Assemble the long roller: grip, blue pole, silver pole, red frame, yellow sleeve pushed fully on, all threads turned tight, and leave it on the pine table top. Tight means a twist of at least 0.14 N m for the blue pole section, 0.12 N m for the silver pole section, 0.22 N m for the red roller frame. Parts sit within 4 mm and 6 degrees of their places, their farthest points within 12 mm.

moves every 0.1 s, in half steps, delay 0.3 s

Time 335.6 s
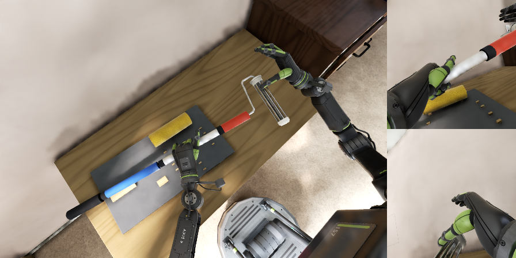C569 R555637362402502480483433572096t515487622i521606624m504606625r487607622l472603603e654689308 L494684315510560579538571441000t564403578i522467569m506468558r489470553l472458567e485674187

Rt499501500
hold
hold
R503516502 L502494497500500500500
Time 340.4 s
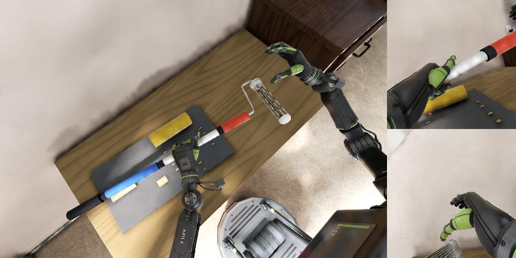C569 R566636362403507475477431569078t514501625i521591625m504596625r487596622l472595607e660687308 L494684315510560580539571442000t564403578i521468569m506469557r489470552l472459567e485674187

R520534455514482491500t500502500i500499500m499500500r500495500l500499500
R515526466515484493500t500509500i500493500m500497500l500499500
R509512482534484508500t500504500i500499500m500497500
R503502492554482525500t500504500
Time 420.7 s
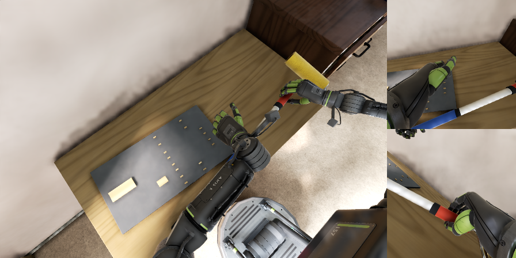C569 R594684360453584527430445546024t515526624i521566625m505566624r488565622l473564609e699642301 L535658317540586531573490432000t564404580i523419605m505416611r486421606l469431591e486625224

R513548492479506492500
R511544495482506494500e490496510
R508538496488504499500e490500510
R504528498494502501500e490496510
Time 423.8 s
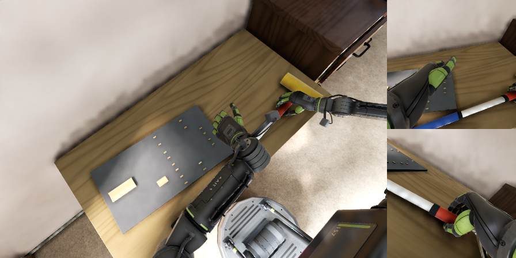C569 R599705359460591508430464561037t515520625i521572625m504571625r487571622l473570609e695638307 L535658317540586531573490432000t564404580i523419605m505416611r486421606l469431591e486625224

Rt500502500
hold
hold
R502490497500502500500
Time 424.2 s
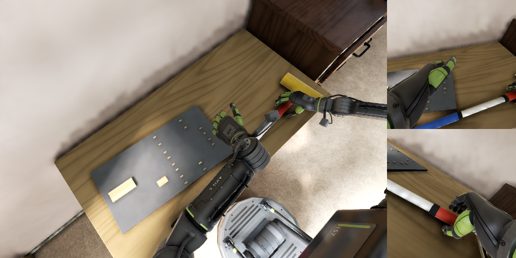C569 R599705359460592508429464561046t515516624i521577625m504577625r487578622l473579609e695638307 L534658317540586531573490432000t564404580i523419605m505416611r486421606l469431591e486625224

R508476496
R514462495
R514442495e526538462
R509422494e519546464
R498404496
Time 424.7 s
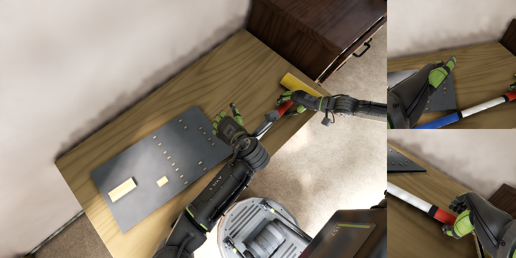C569 R600702359461592508430465562046t515516624i521577625m504577625r487578622l473579609e697640305 L534658317540586531573490432000t564404580i523419605m505416611r486421606l469431591e486625224

R488400499
R486406499
R487420501
R493438500
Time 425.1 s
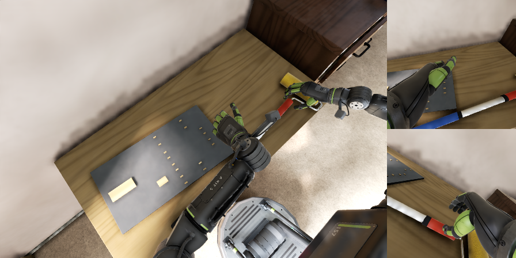C569 R601685358460591508430464562046t515516624i521577625m504577625r487578622l473579609e701648298 L535658317540586531573490432000t564404580i523419605m505416611r486421606l469431591e486625224

R496458499
R497480498
hold
R500498497
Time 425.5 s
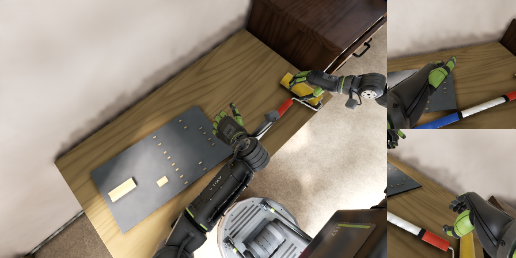C569 R599669359461592508430465562046t515516624i521577625m504577625r487578622l473579609e699646301 L534658317540586531573490432000t564404580i523419605m505416611r486421606l469431591e486625224

hold
hold
hold
R500500497
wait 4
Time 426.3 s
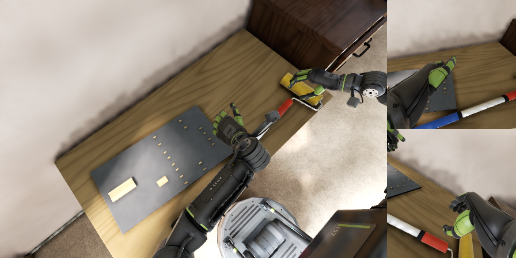C569 R599668359460592508430465562046t515516624i521577625m504577625r487578622l473579609e699645301 L535658317540586531573490432000t564404580i523419605m505416611r486421606l469431591e486625224

hold
hold
hold
hold
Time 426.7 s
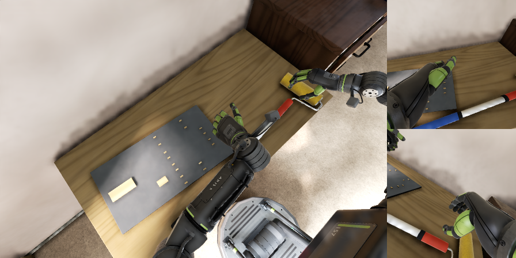C569 R599668359460592508430465562046t515516624i521577625m504577625r487578622l473579609e699645301 L534658317540586531573490432000t564404580i523419605m505416611r486421606l469431591e486625224

hold
hold
hold
hold
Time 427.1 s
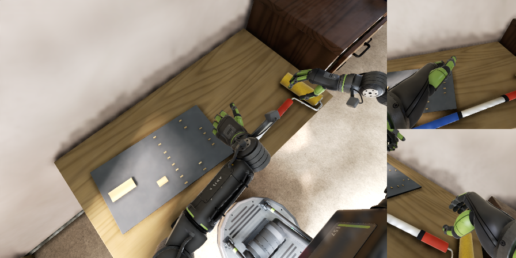C569 R599668359460592508430465562046t515516624i521577625m504577625r487578622l473579609e699645301 L534658317540586531573490432000t564404580i523419605m505416611r486421606l469431591e486625224

done
